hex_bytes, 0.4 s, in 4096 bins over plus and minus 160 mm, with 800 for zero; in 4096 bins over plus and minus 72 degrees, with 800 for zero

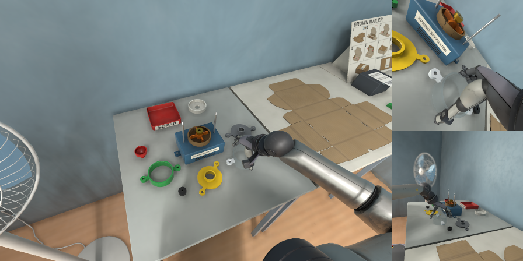R 165 553 382, 0 100 0, -36 0 93, 81, tips 13 -17 99, 17 93 103, 4 97 101, -11 97 98. Base. Head -22 48. Camera 582, 0 74 67, 100 0 0

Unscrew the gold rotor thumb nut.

7FB8046B2800800800000800800800800800800800800800800800800800800800800800
